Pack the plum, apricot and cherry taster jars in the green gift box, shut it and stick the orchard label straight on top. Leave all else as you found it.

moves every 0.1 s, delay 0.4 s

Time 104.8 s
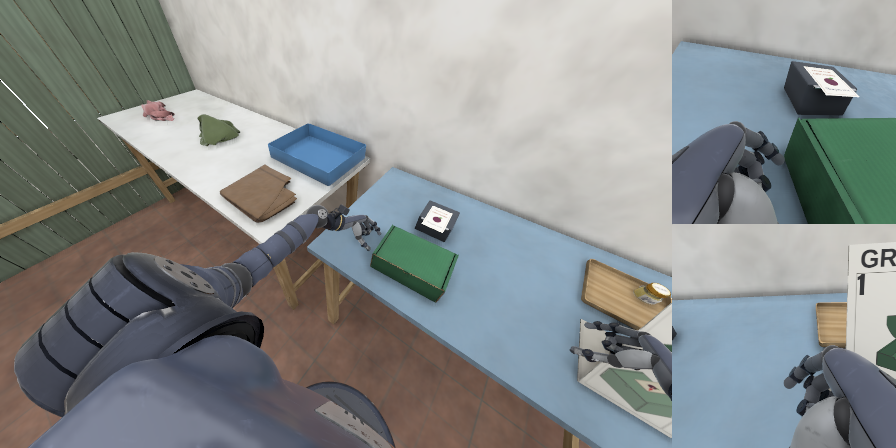C548 R637634284461577551580501560047t515504624i515589625m506543575r490540566l479539560e596617179 L533657372563564457444500417044t515494624i515412625m506456574r490460566l479461560e439621311 E535548

hold
L501500499
L503500498
R500500500 L507501495501500500500
L510500493
L515500489500501500500
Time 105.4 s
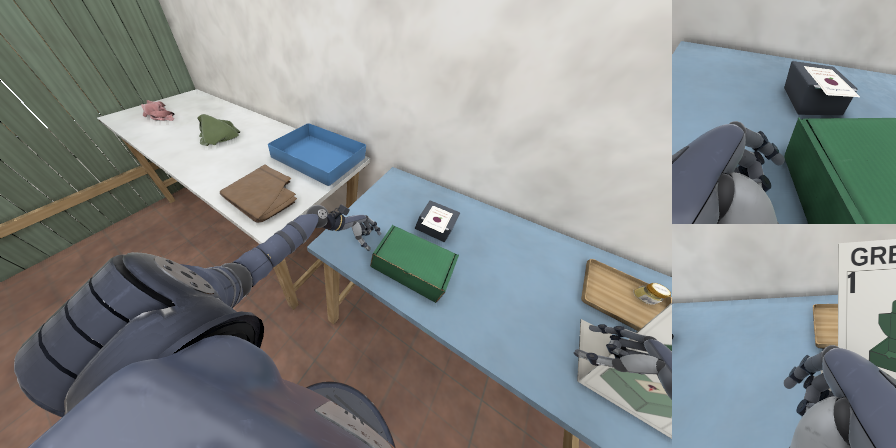C548 R639634283462576552580500559047t515504624i515589625m506543575r490540566l479539560e595617178 L533657371563564457444500417044t515494624i515412625m506456574r490460566l479461560e439621311 E535548

L519500486
L523500483500502499500
L527500481t501500500i501500501
L528500480501502500500t501500500i501501501
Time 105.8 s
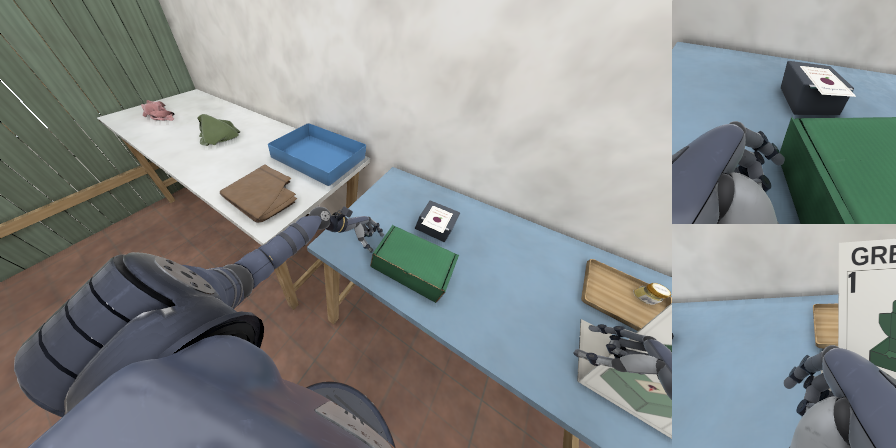C548 R639634283462576552580500559047t515504624i515589625m506543575r490540566l479539560e595617178 L536657370563564457444500417044t515494624i515412625m506456574r490460566l479461560e440621310 E535548

L528500480500503500500
L528500480500503500500i501501500
L527500480500502500500t501494500i501506500m500500499r500500499l500500499
L527500480500502500500t501488500i501511500m500500497r500500497l500500497
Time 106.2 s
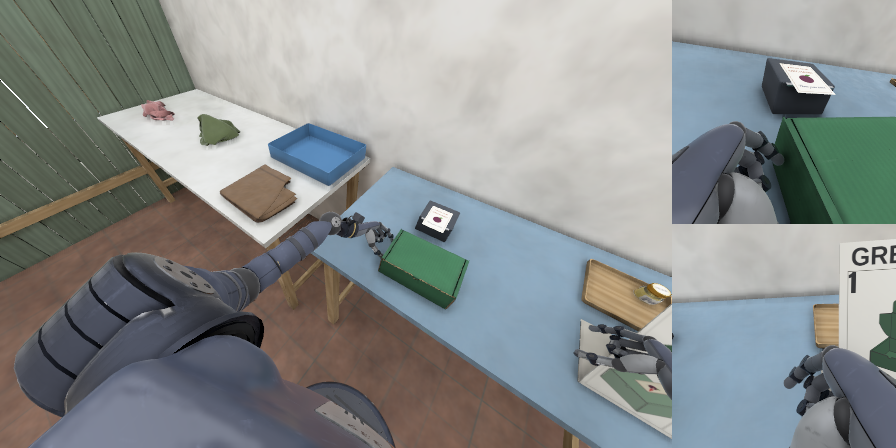C548 R639634283462577552580500559047t515504624i515589625m506543575r490540566l479539560e595617178 L545657363563564456442500419044t514494624i514412625m506456574r490460566l479461560e444623308 E535548

L528500480500502500500t501486499i501514499l501500497
L528500480500502500500t500505500i500496500m500500501r500500501l500500501
L527500480500502500500i500489500l500500502
L527500480500502500500t500512500i500487500
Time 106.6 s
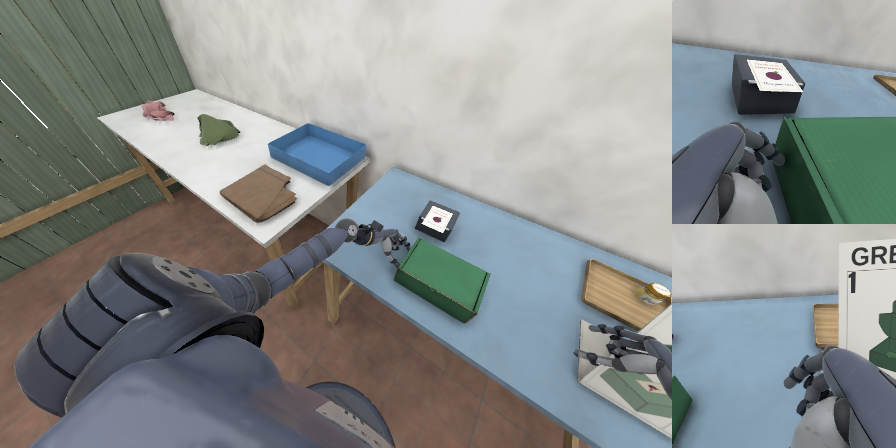C548 R639634283462576552580500559047t515504624i515589625m506543575r490540566l479539560e595617178 L557657354561564454439501421043t515493624i515413626m506456574r490460566l479461560e451625307 E535548

L528500480500502500500t500507500i500492499
L528499480500502500500e516498503
L527500480500502500500t501503500e514496506
L527500481500502500500i500501500e515494508
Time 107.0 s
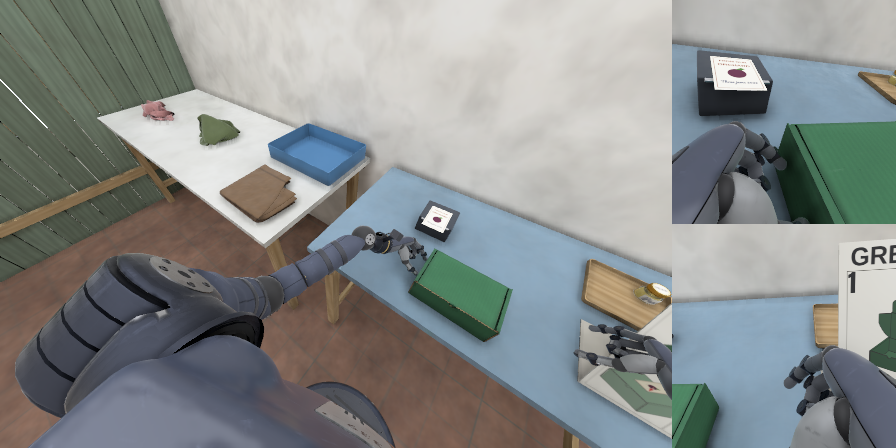C548 R639634283462576552580500559047t515504624i515589625m506543575r490540566l479539560e595617178 L568657346560564452437501423033t515486624i515419626m506457573r490460565l479461558e459626305 E535548

L527500480500502500500e517494505
L525500482500502500500t501500500i500502500
L522500484500502500500t501499500i500503500
L516500488t502498500i500503501
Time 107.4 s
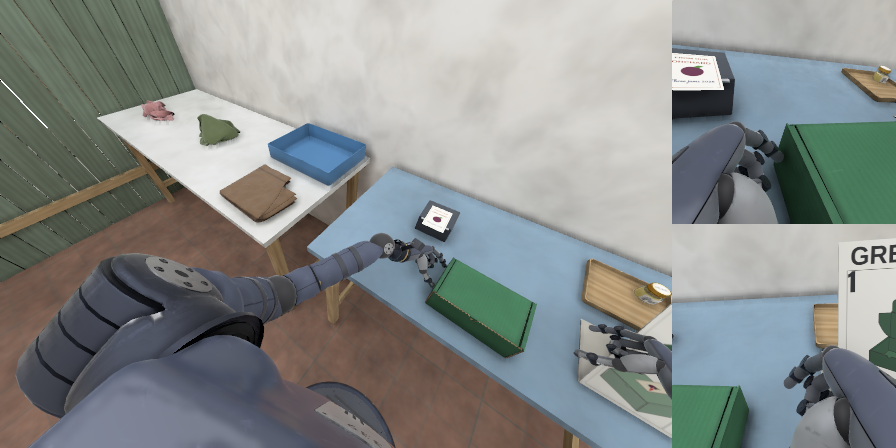C548 R639634283462576552580500559047t515504624i515589625m506543575r490540566l479539560e595617178 L581657337558564450434500425048t514496624i515408625m506456574r490460566l478461559e466625305 E535548

L509499493t502497500i501503501
L504499497
Lt501497500i500502500
hold
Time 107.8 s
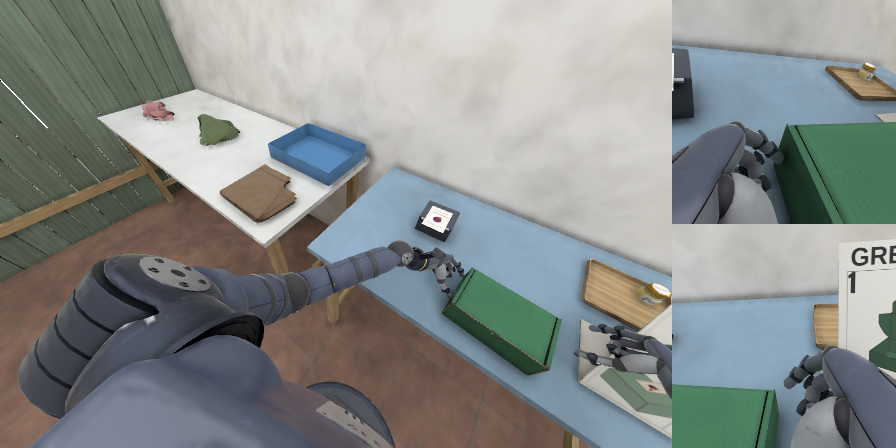C548 R639634283462576552580500559047t515504624i515589625m506543575r490540566l479539560e595617178 L592657329556564448432500427049t514497624i515410625m506456574r490460566l478461559e474624306 E535548

Lt501498500
hold
R499500501500499500500 L499500501t502498501 B500500499
R499500502 B500500497
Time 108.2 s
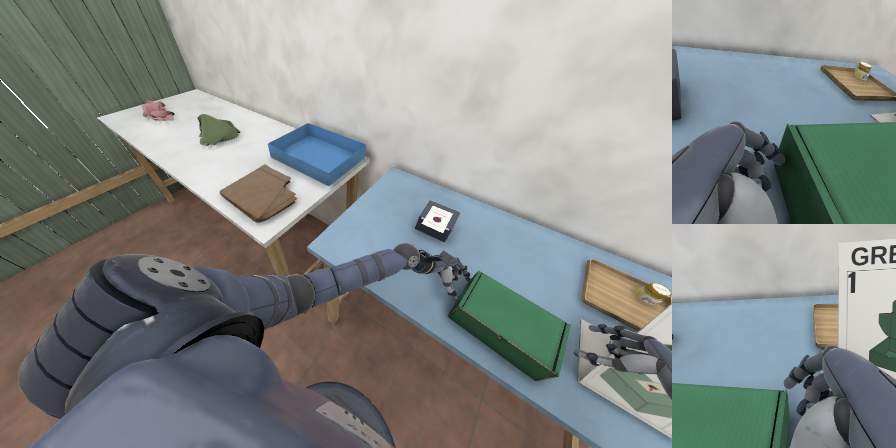C548 R639634283462576552580500559047t515504624i515589625m506543575r490540566l479539560e595617178 L594657327556564448431500427045t515494624i515413626m506456574r490460566l478461559e476624305 E535548

R499500502 L499500501 B500500495
R499500502 L498501502 B500500494
R499500504500499500500 L497500503500499500500 B500500492
R498500506 L496500503i500499500 B500500490
R497500507500499500500 L495500504500498500500t501499499 B500500488
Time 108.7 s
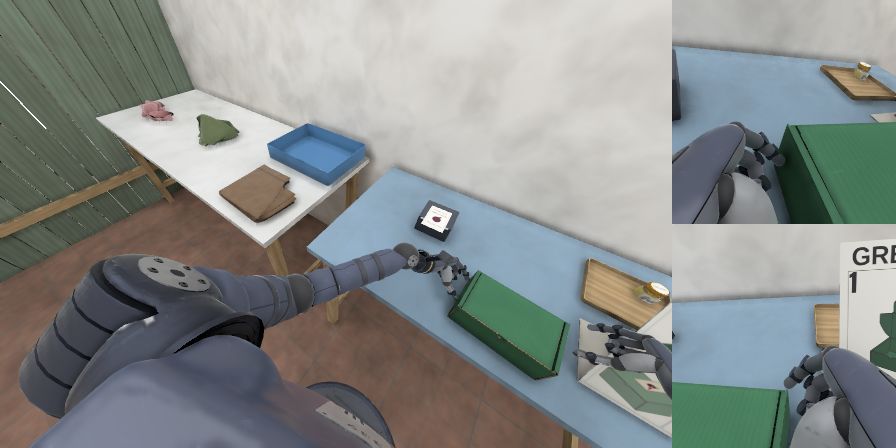C548 R638634284461577551580500560047t515504624i515589625m506543575r490540566l479539560e596617178 L594657327556564448431500427044t515494625i515413625m506456574r490460566l478461559e476624305 E535548

R496500509500498500500 L494500505500498500500 B500500487
R495500511500498500500 L492500507500498500500 B500500486
R494500512500498500500 L490500508500497500500i501500500 B500500484
R493500513500497500500 L489500509500497500500t500501500 B500500483
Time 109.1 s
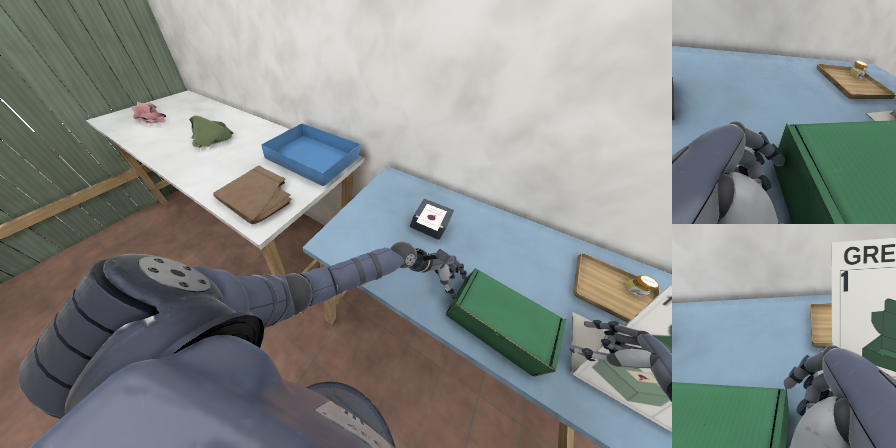C548 R638634286461577551579500561047t515504624i515589625m506543575r490540566l479539560e596617180 L593657329556564448432500427043t516493625i515413625m506456574r490460566l478461559e475624305 E535548

R493499515500497500500 L488500509500497500500 B500500481
R492500516500497500500 L487500510500497500500t499501500 B500500480
R491500517501496500500 L486500510500497500500i500501500 B500500479
R490500519501496500500 L485501510500497500500 B500500479
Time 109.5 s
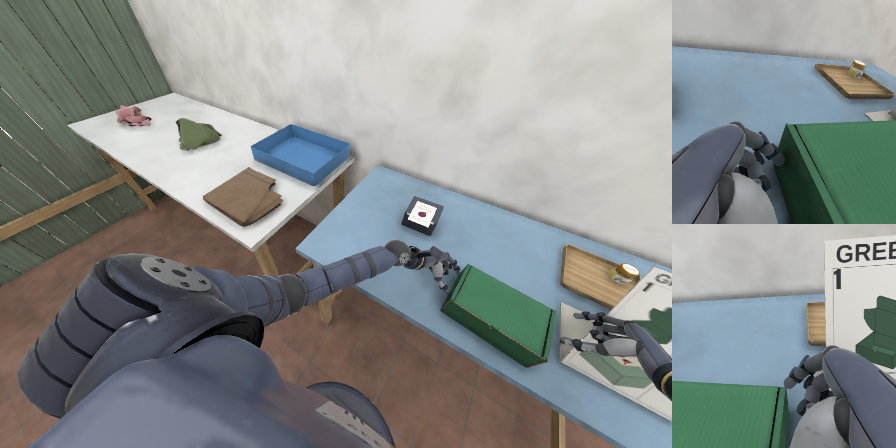C548 R635635291459577549577500564047t515504624i515589625m506543575r490540566l479539560e597618184 L588657332559564451435500424043t516492624i515412625m506456574r490460566l478461559e471624305 E535548

R489499520500496500500 L483500512500496500500i501502500 B500500478
R488500520500496500500 L483500512500496500500 B500500477
R488500520500496500500 L482500511500496500500 B500500477
R487500520500496500500 L482500511500496500500 B500500476
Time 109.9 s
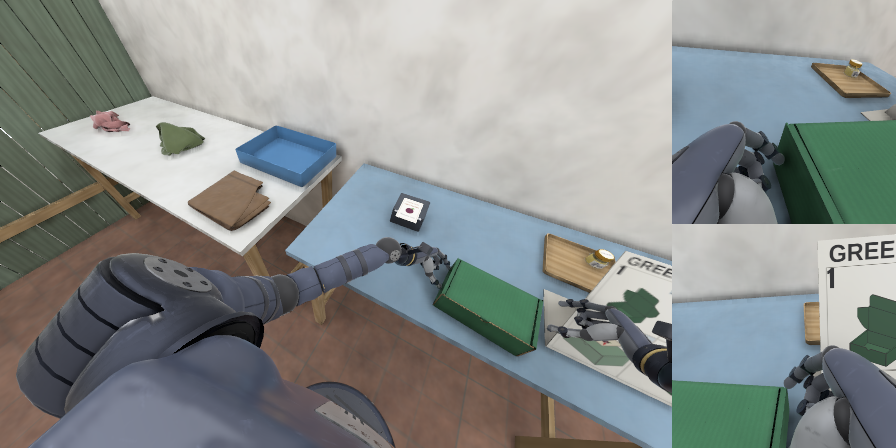C548 R631634298456576548573500568047t515504624i515589625m506543575r490540566l479539560e598619190 L583657337561564454439500421044t515493624i515412625m506456574r490460566l478461559e466625305 E535548

R486500520500496500500 L481500511500496500500 B500500476
R486500521500495500500 L480500511500496500500 B500500476
R485499521500495500500 L479500511500496500500 B500500476
R485499521500496500500 L479500511500496500500 B500500476
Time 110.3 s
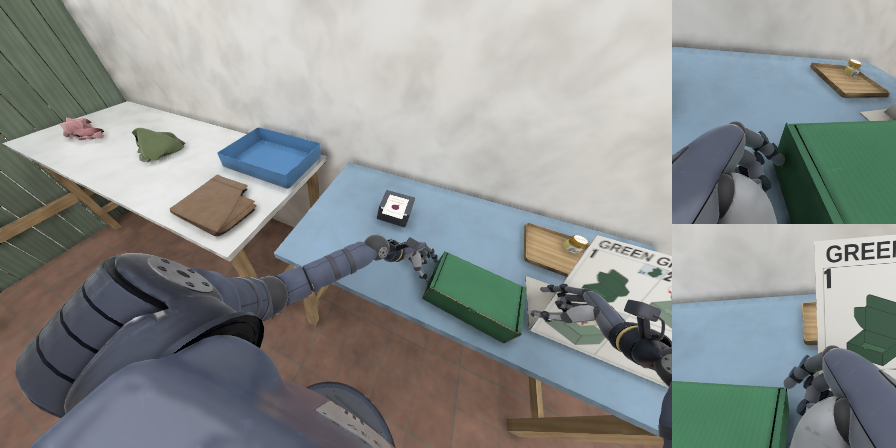C548 R627634306454576545570500572047t515504624i515589625m506543575r490540566l479539560e598619196 L576657342564564457444501417044t515493624i515413625m506456574r490460566l478461559e460626305 E535548

R484500521500496500500 L479500511500495500500 B500500476
R484500520500495499500 L479500510500495500500 B500500477
R484500519500495500500 L479500510500496500500 B500500477
R484500519500496500500 L479500510500496500500i500501501 B500500478
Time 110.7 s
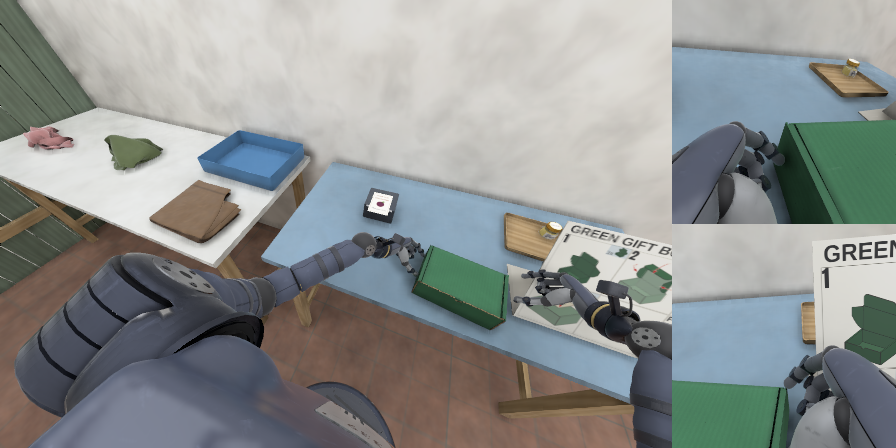C548 R619634316450576541564500577047t515504624i515589625m506543575r490540566l479539560e598619206 L566657348567565463450501413044t515493624i515413625m506456574r490460566l478461559e452627304 E535548

R484500519500496500500 L479500509499496500500 B500500479
R484499518501496500500 L480500508500496500500 B500500480
R484500516500496500500 L480500508500496500500i500499500 B500500480
R484500515500496500500 L481500508500496500500i500499499 B500500482
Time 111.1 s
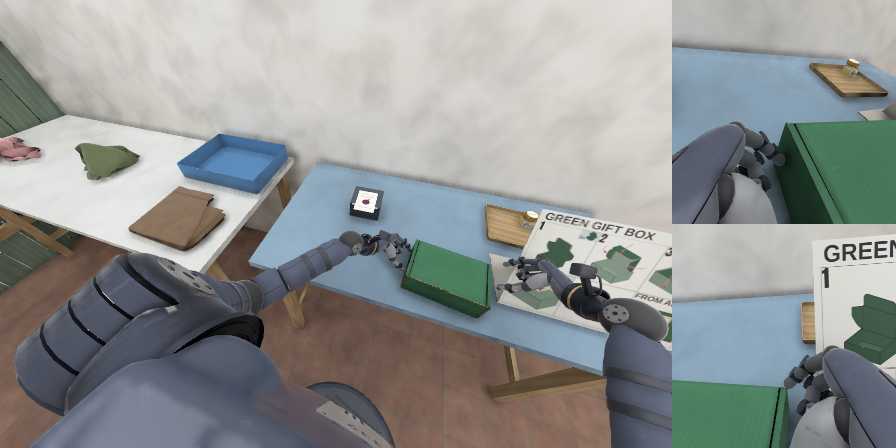C548 R613634324448577538559500581047t515504624i515589625m506543575r490540566l479539560e597619213 L558657352569565467456501410043t515493624i515413625m506456574r490460566l478461559e446627303 E535548

R485500515500496500500 L482500507500496499500 B500500483
R485499515500496500500 L482500506500496500500 B500500485
R486499513500497500500 L483500505500497500500 B500500486
R487500511500497500500 L485500505500497500500 B500500488
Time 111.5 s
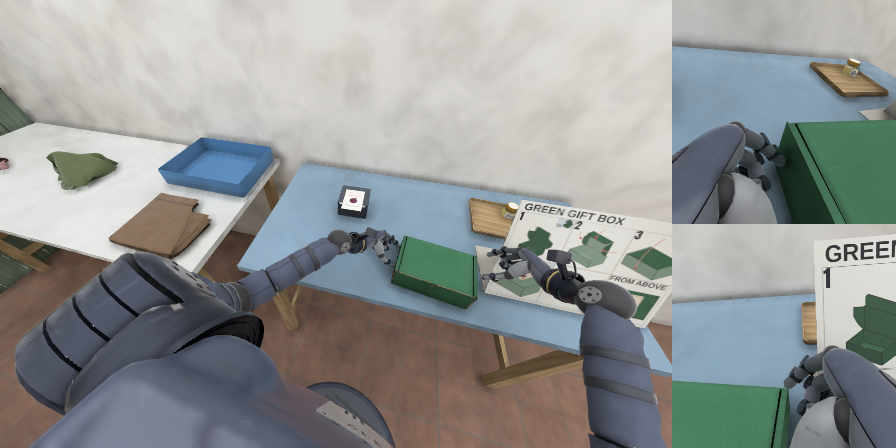C548 R605634333445576534553500585047t515504624i515589625m506543575r490540566l479539560e596619221 L548657357571565472463500407043t515493624i515413626m506456574r490460566l478461559e439626301 E535548

R489500510500497500500 L486501504500497500500 B500500489
R490500509500498500500 L488500503500498500500 B500500491
R491500508501498500500 L490500503500498500500 B500500492
R492500506 L491499503500498500500 B500500494
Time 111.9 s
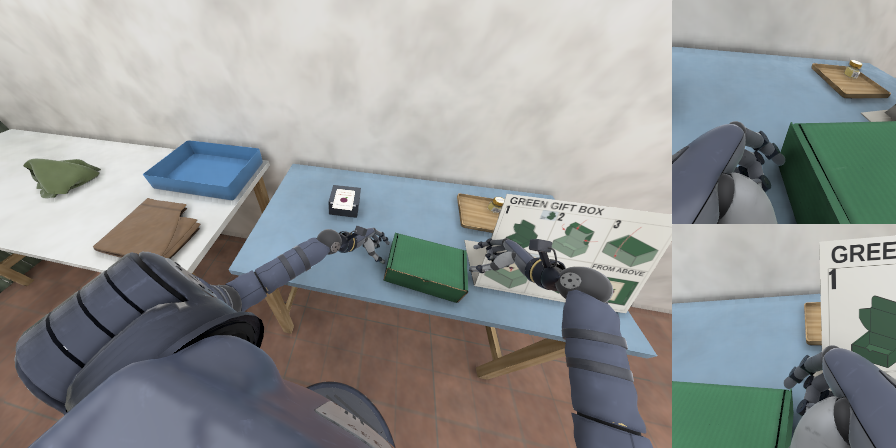C548 R599634338443576531548500588047t515504624i515589625m506543575r490540566l479539560e594618227 L540657359573564476468501405044t515493624i515413625m506456574r490460566l478461559e434626299 E535548

R494500505500499500500 L492500502 B500500496
R495499505500498500500 L494500501500499500500
R496500504 L495500501
R496500502 L496500501500499500500
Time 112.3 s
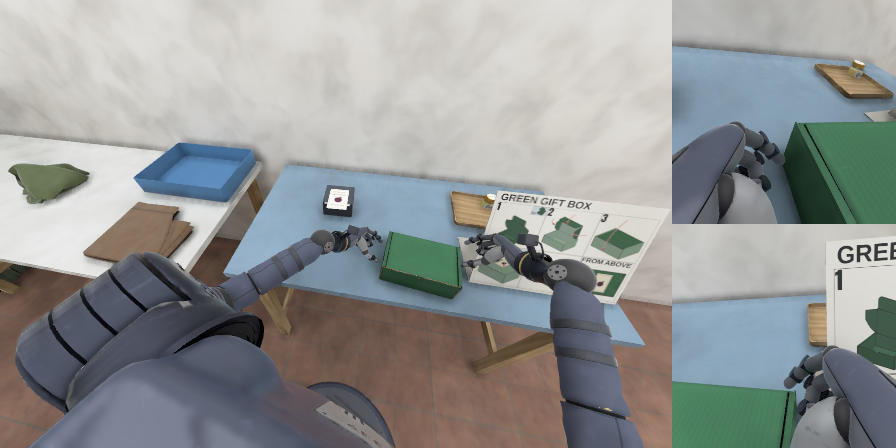C548 R594635342442576529545500589047t515504624i515589625m506543575r490540566l479539560e593617231 L535657361573564478471501404044t515493624i515413625m506456574r490460566l478461559e430625297 E535548

R498500501
R499500501 L499500500
hold
hold
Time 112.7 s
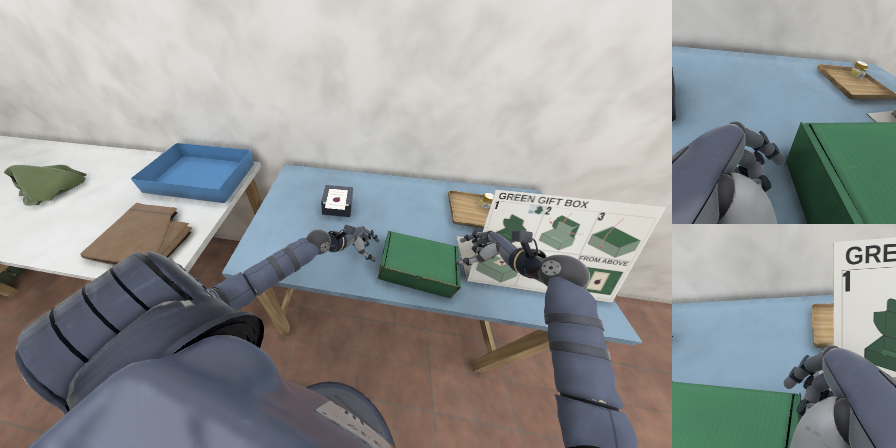C548 R592634344442576528543500590047t515504624i515589625m506543575r490540566l479539560e592617232 L533657362574564479472500404044t515493624i515413625m506456574r490460566l478461559e429625297 E535548

hold
L496497501t500492500i500508500
L492493503t500487500i500513500
L489486507500499503500t500488500i500513500
L488479511501498507500t500490500i500512500
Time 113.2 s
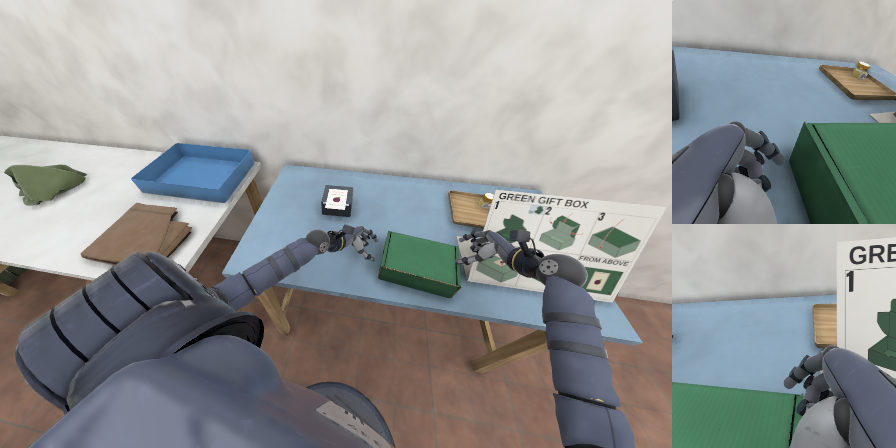C548 R592635344442576528543500590047t515504624i515589625m506543575r490540566l479539560e592617233 L532657362574564480473501404044t515493624i515413625m506456574r490460566l478461559e428625297 E535548

L492472514502496511500t500492500i500504500
L497468516502494514500t500494500i500504500
L501469515504492515500t500498500i499503500
L502472512505491516500t500502500i500501500
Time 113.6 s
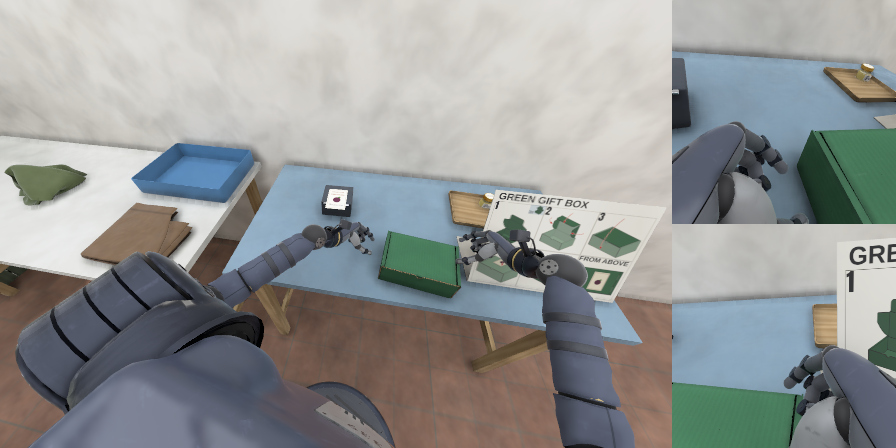C548 R592634344442576528543500590047t515504624i515589625m506543575r490540566l479539560e592617233 L528653364572567481474500403025t515481624i515426625m506456574r490460566l478461559e426623297 E535548

L502476509506491515500t501494499i501507499m500500499r500500499
L502480508507490514500t500498500i500501500m500500501r500500501
L502485505509490513500t501493499i501507499m500500499r500500499
L502487504510490512500t499501501i499498501m500500501r500500501
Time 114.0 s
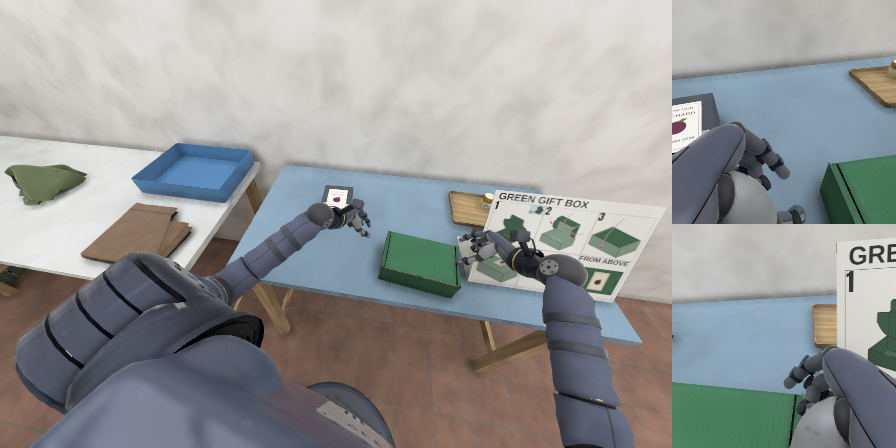C548 R592634344442576528543500590047t515504624i515589625m506543575r490540566l479539560e592617233 L526642371560579489482500402016t515475624i515431625m506456574r490460566l478461559e430622303 E535548

L501491503511490511500
L500495503512490511500
L498499503513491510500t500501500i500499500
L496502503514492509500e505502498
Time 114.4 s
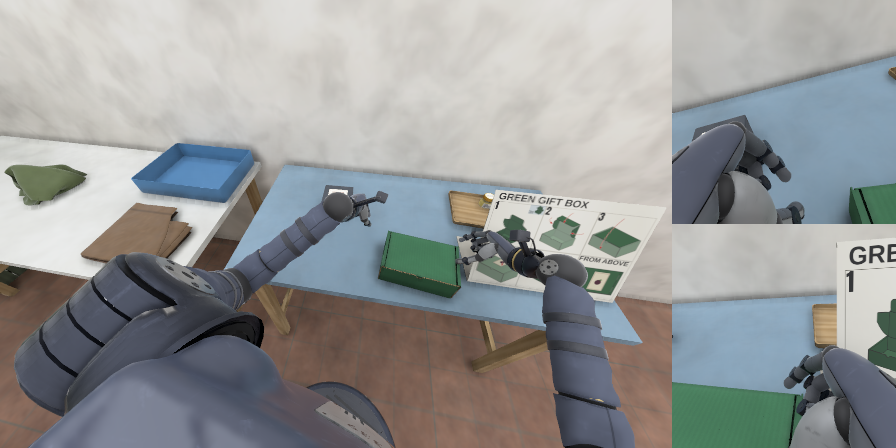C548 R592634344442576528543500590047t515504624i515589625m506543575r490540566l479539560e592617233 L526634375543590506497508400011t515472624i516435625m507457574r490460566l478461559e440622308 E535548

L494506504515493508500e500502497
L492508506515494507500
L489512507516496506500
L485514509517499506500
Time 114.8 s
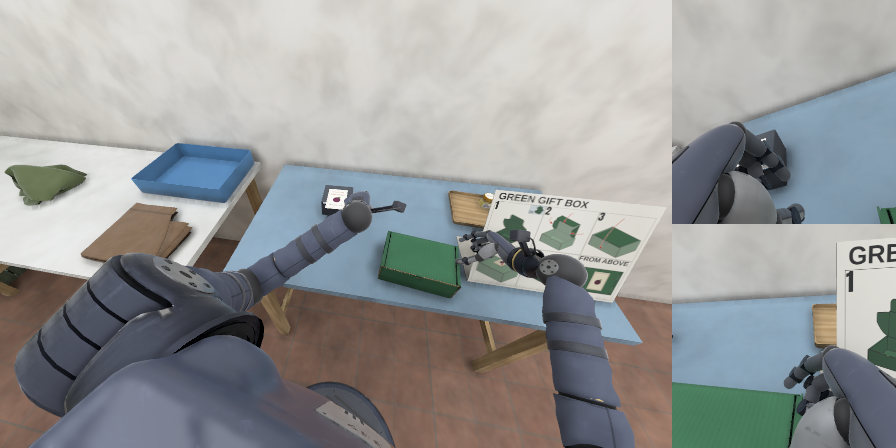C548 R592634344442576528543500590047t515504624i515589625m506543575r490540566l479539560e591617233 L525631377523592530509529405014t515473624i515433626m507457575r490460567l478461559e446623308 E535548

L481517511518501505500
L478519512518502504500
L475520514517504505500e473494497
L472520516516505505500e472490500
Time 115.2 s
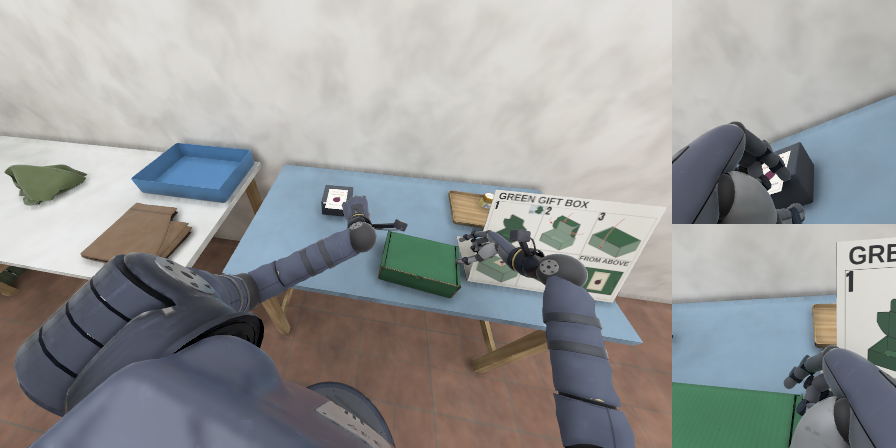C548 R592634344442576528543500590047t515504624i515589625m506543575r490540566l479539560e591617233 L521635381511584553512552415014t515473624i515433626m507456575r490460567l478461559e445625306 E535548

L469520517515506505500e473489501
L470519516514507505500
L476514513510505504500
L484508509506503502500
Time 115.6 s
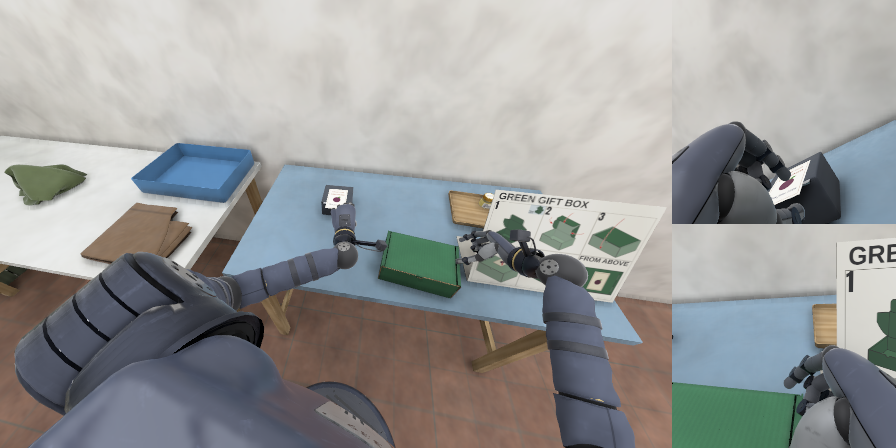C548 R592634344442576528543500590047t515504624i515589625m506543575r490540566l479539560e592617233 L510642388508568573504573432014t515473624i515433626m507456575r490460567l478461559e434624304 E535548

L492504504503502501500
hold
hold
L500499500
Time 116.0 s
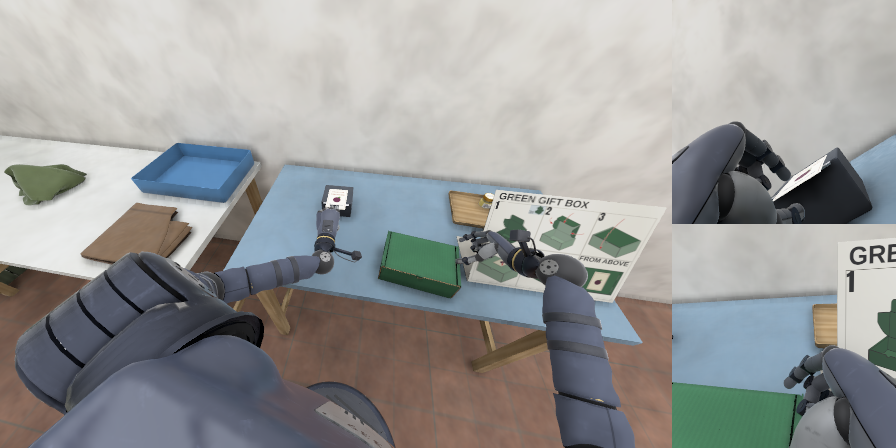C548 R592634344442576528543500590047t515504624i515589625m506543575r490540566l479539560e592617233 L499649394511555583494584446014t515473624i515433626m507456575r490460567l478461559e425619304 E535548

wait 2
L501500503
L501500507
L502499511501500500500
L502499514
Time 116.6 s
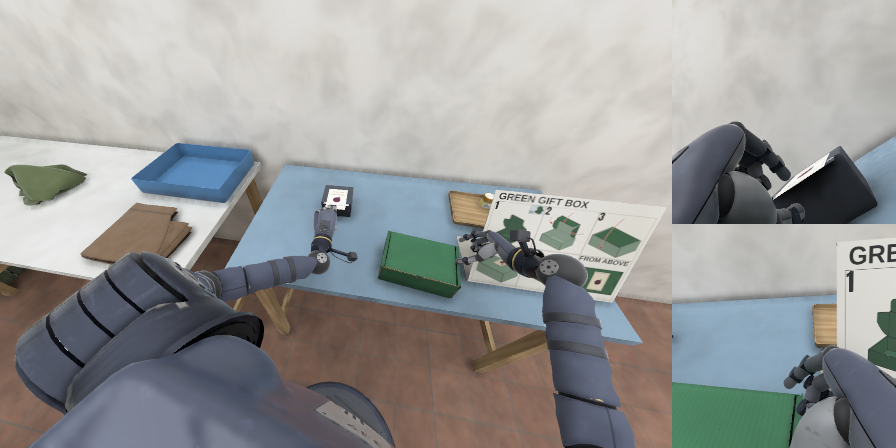C548 R592634344442576528543500590047t515504624i515589625m506543575r490540566l479539560e592617233 L498650395511553584493584447014t515473624i515433626m507456575r490460567l478461559e424619304 E535548

L502500515
L502500514
L502499512
L501499508500499500500
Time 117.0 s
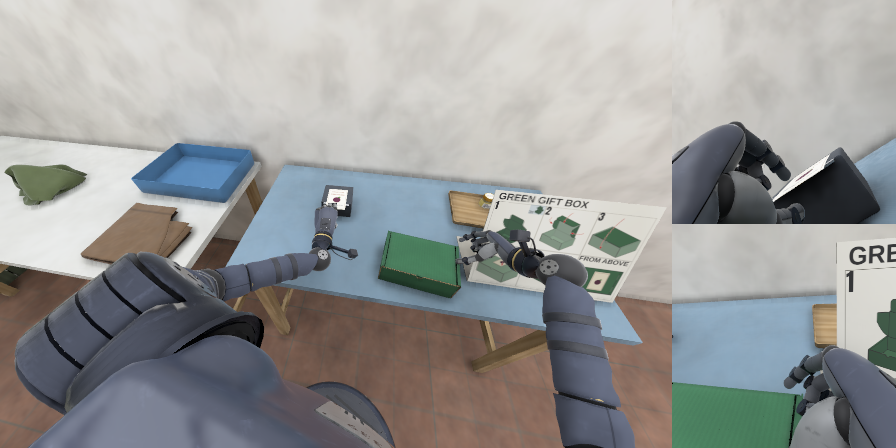C548 R592634344442576528543500590047t515504624i515589625m506543575r490540566l479539560e592617233 L498649398511553584493585448014t515473624i515433626m507456575r490460567l478461559e425619306 E535548

L501500504
L500500501
hold
hold
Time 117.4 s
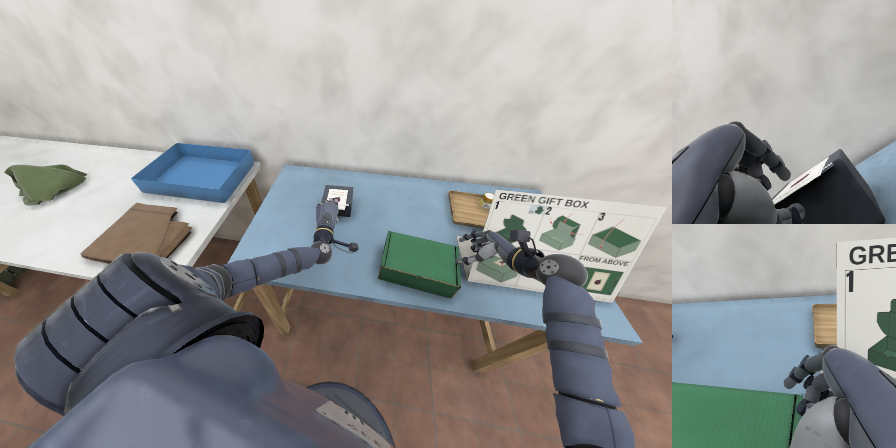C548 R592634344442576528543500590047t515504624i515589625m506543575r490540566l479539560e592617233 L499649404511553584493585448014t515473624i515433626m507456575r490460567l478461559e428618308 E535548

Lt500495500i500506500
hold
Lt500495500i500506500
Lt500496500i500507500
Lt500496500i501506500
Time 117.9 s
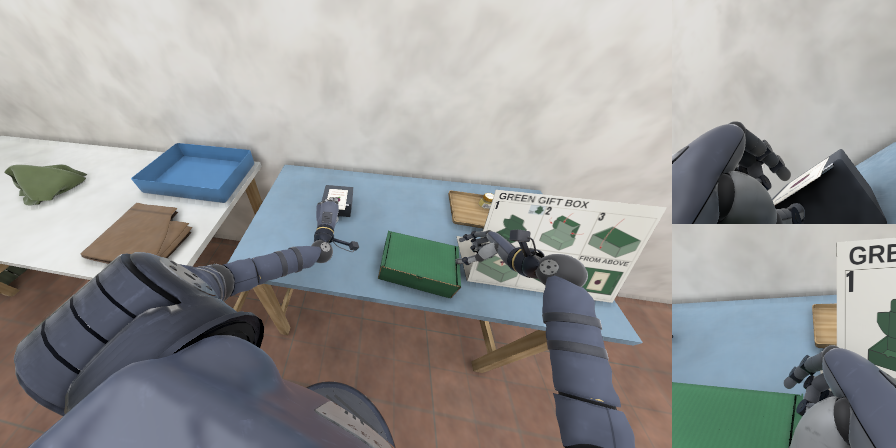C548 R592634344442576528543500590047t515504624i515589625m506543575r490540566l479539560e592617233 L499649405511553584493585448013t515473624i515433626m507456575r490460567l478461559e429619309 E535548

Lt500496500i501507500
Lt500496500i501507499
Lt500495500
Lt500495500i500503499
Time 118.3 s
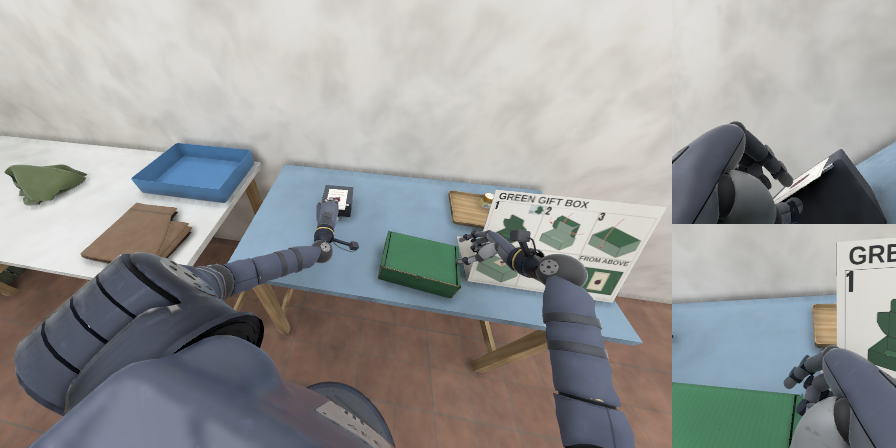C548 R592634344442576528543500590047t515504624i515589625m506543575r490540566l479539560e592617233 L499649405511553584493585448003t515467624i516441626m507456575r490460567l478461559e429619309 E535548

Lt501496498i501505498m500500499r500500499
Lt501493497i502510497m500500497r500500497l501500498
Lt501490496i502514495
Li502514495m500500497r500500497l501500497
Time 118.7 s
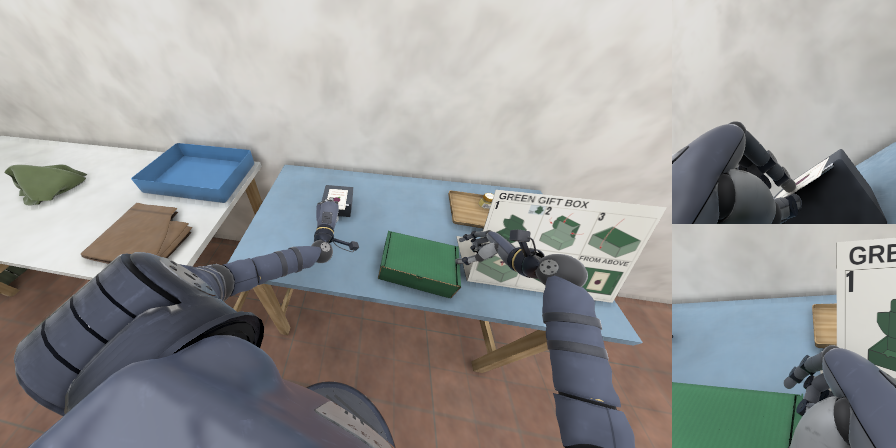C548 R592634344442576528543500590047t515504624i515589625m506543575r490540566l479539560e592617233 L499649405511553584493585448000t515464625i516447626m507456575r490460567l478461559e429619309 E535548

Rt499508500i500491500 L500498500i502513495m500500497r500500497
Rt499512500i500488500 L501494501m500500497r500500497l500500498
Rt500511500i501488500 L501489503m500500497r500500497l500500498
Rt500510500i500488500 L501482506m500500497r500500497l500499498
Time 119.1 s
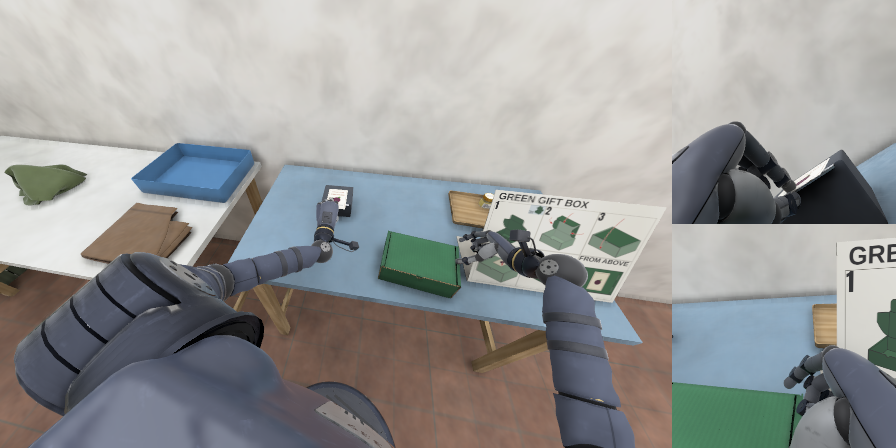C548 R592634344442576528543500590047t515504624i515589625m506543575r490540566l479539560e592617233 L499649405511552584493585448000t515462624i516448626m507456572r490460564l479461558e429619309 E535548

Rt500509500i500488500 L501478508
Rt500509500i500488500 L501477509m500500497r500499497l500499498
Rt500510500i500494500 L502478510e497492509
Rt500510500i500494500 L501478510
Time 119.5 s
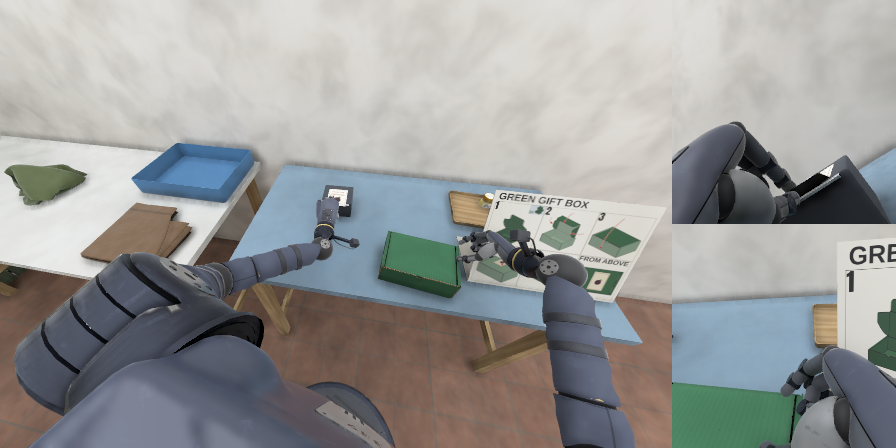C548 R592634344442576528543500590031t515514624i515578625m506543575r490540566l479539560e592617233 L499646406511553584493585448000t515461624i517450625m507456568r490460561l479461555e429618309 E535548

Rt501504499i501494499m500500499 L501478507m500499498r499499499l500499498
Rt502516494i504479493m500500497r500500498l500501498 L502478504
Rt500502499i500497499m500501500r500500499l500501500 L508478496
Rt501513496i501490496m500500499r500500498l500500499 L518480484500501499500r500498499
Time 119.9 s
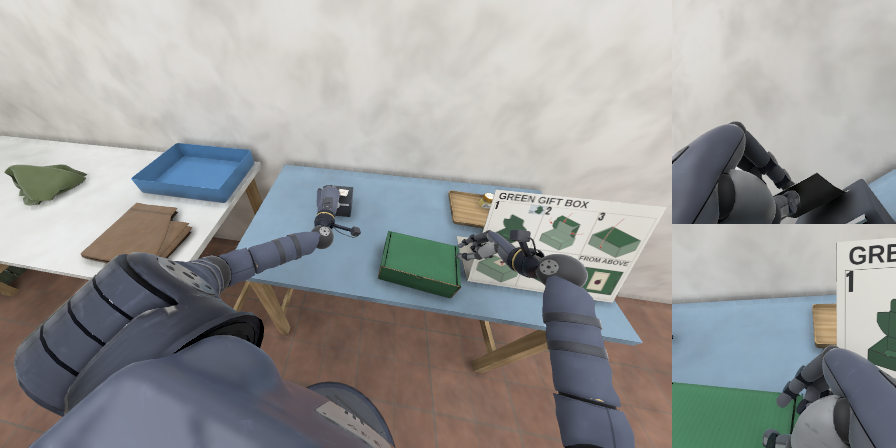C548 R592634345442576528543500590013t515525625i515564626m506543575r490540566l479539560e592617233 L500637410511553584493585448000t515461623i517450625m507456565r490459558l479459553e427615312 E535548

Rt499494503i498510503m500500502r500500501l500500501 L527484475500502499500
Rt500498501i500502501m500500501 L533488469500502500500e513508497
Rt500501500i500499500m500500497r500500497l500500497 L536493466500502499500e517510496
Rt500498501i499504501m499500500r500500501l500499500 L536496465500502499500e521513493
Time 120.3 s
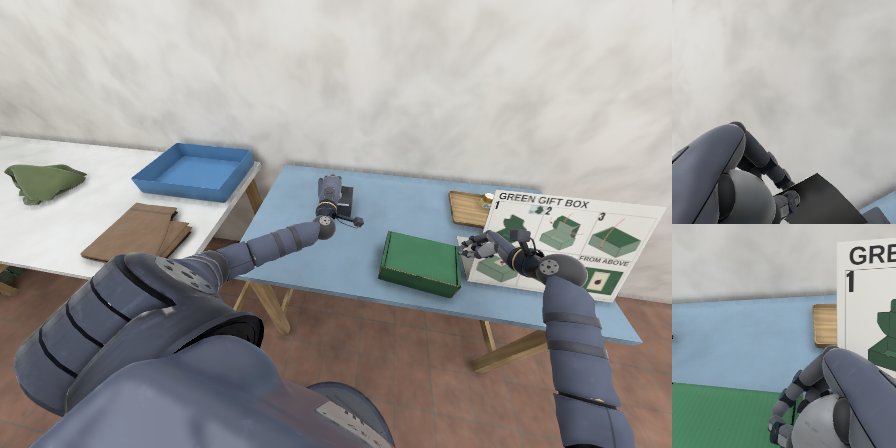C548 R592634344442576528543500590000t516537622i518551622m507543573r490540565l479539559e592617233 L502627411511553584493585448000t515461623i517450625m507455563r490459557l478458551e427613314 E535548

Ri499506502m500500501r500500501l500500501 L537499465e524514491
Rm500500502 L537500465500502499500
L537500465500502499500
L537500464500502499500
